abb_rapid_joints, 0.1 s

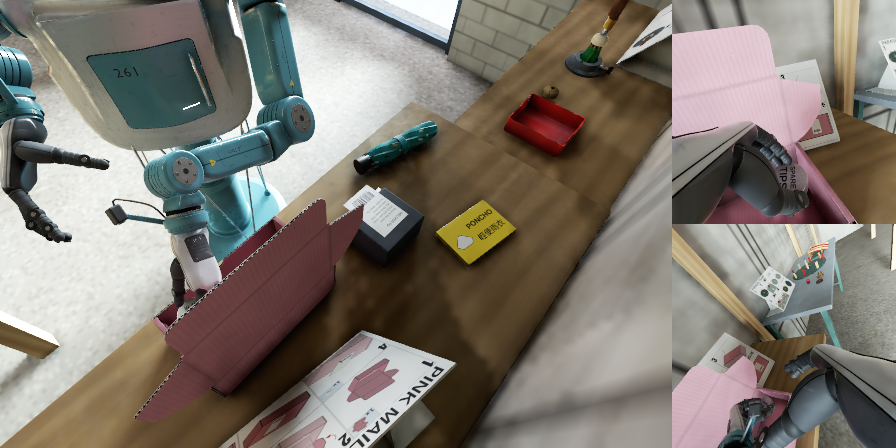R joints 57 32 -43 144 23 -106 150, 485 -96 1075, 59 72 -36, 59 -69 -42, 96, tips 15 -12 123, 21 106 124, 4 106 125. L joints 54 3 -48 89 -2 -81 88, 631 -4 916, 34 -40 -85, -86 -50 -10, 42, tips 16 -15 125, 21 -68 125, 4 -75 126. Torso joints 267. Base. Camera 902 163 1516, -51 15 -85, 30 96 -1
T_ROB_R: MoveAbsJ [57.1,31.9,-43.0,143.8,22.9,-105.6,150.4], vmax, fine, tool0;
T_ROB_R: g_MoveTo 96.0;
T_ROB_R: Set_thumb [15.0,-12.0,123.1];
T_ROB_R: Set_index [21.2,105.6,124.3];
T_ROB_R: Set_middle [4.0,106.3,125.3];
T_ROB_L: MoveAbsJ [53.9,3.2,-47.5,88.7,-2.4,-80.9,87.8], vmax, fine, tool0;
T_ROB_L: g_MoveTo 41.8;
T_ROB_L: Set_thumb [16.4,-14.5,124.6];
T_ROB_L: Set_index [20.7,-68.1,124.8];
T_ROB_L: Set_middle [3.8,-74.7,125.8];
Set_torso [267.2];
Set_base [0.0,0.0,0.0];

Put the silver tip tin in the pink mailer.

T_ROB_L: MoveAbsJ [53.8,3.4,-47.4,88.8,-2.3,-80.7,87.8], vmax, fine, tool0;
T_ROB_L: g_MoveTo 26.9;
T_ROB_L: Set_thumb [15.5,-23.8,123.5];
T_ROB_L: Set_index [20.3,-67.7,124.5];
T_ROB_L: Set_middle [4.3,-65.6,123.5];
Set_base [0.1,-0.2,0.0];
